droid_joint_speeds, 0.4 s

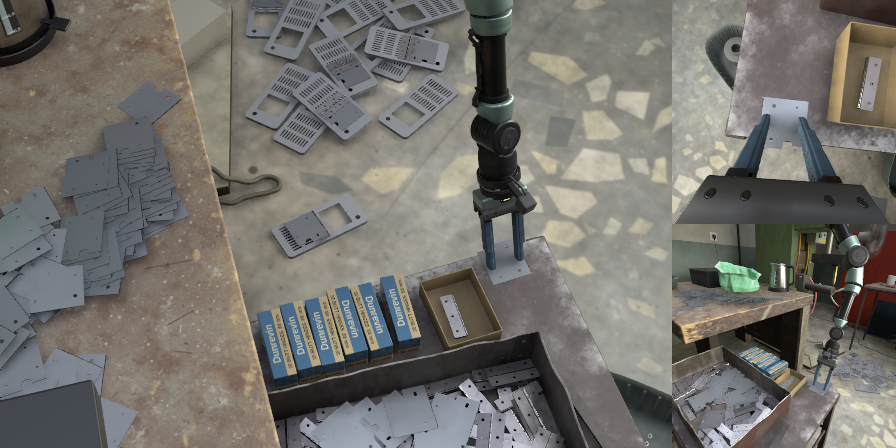R joints 32 -44 -28 52 13 -2 104, 15 267 495, 23 29 -93, 78 -63 0, 40. Torso joints 621. Camera 1046 576 2056, -49 -31 -81, -51 86 -2

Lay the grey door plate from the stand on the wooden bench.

[-0.11, -0.13, 0.11, 0.26, 0.02, -0.12, 0.00, 0.50, 0.000]
